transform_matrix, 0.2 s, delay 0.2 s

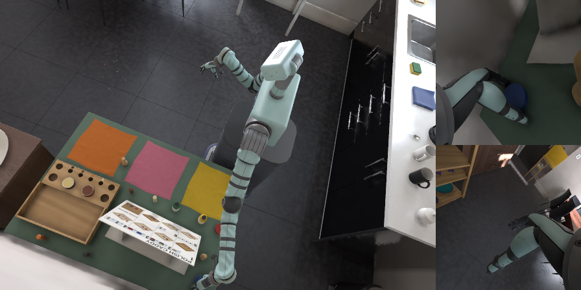R 378 -252 921, -16 0 -99, 99 0 -16, 81, tips 13 -10 103, 18 89 104, 3 90 105. L -1 818 813, 0 0 -100, -57 -82 0, 78, tips 13 6 105, 17 -84 106, 4 -85 105. Base. Camera 192 822 2214, -2 -45 -89, -92 -34 19
right matrix: 0.000 0.988 -0.157 0.378 1.000 -0.001 -0.002 -0.252 -0.002 -0.157 -0.988 0.921; gripper: 0.081; thumb: 0.013 -0.010 0.103; index: 0.018 0.089 0.104; middle: 0.003 0.090 0.105
left matrix: 0.824 -0.567 -0.003 -0.001 -0.567 -0.824 0.003 0.818 -0.004 -0.001 -1.000 0.813; gripper: 0.078; thumb: 0.013 0.006 0.105; index: 0.017 -0.084 0.106; middle: 0.004 -0.085 0.105
base: 0.000 0.000 0.000

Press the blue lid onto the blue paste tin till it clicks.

right matrix: 0.000 0.988 -0.157 0.378 1.000 -0.001 -0.001 -0.252 -0.001 -0.157 -0.988 0.921
left gripper: 0.065; thumb: 0.013 -0.002 0.104; index: 0.017 -0.082 0.106; middle: 0.004 -0.077 0.105
